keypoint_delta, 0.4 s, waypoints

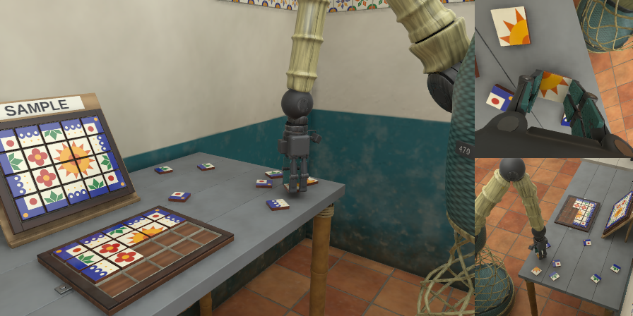R 162 371 1003, 0 100 0, 17 0 -99, 49. Base. Camera 410, 0 28 96, 100 1 0

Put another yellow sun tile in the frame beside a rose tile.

R440466442491499493504501512 B500500500
